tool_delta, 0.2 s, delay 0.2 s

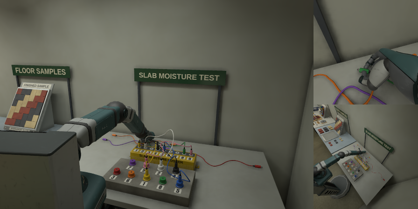R -76 596 1304, -36 74 57, 85 0 53, 3, tips 18 33 107, 19 56 110, 6 45 62. Base. Camera 597, 0 25 97, 100 0 0

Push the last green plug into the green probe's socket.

R519501479500500500497t500513493i502485490m500500501 B500500500
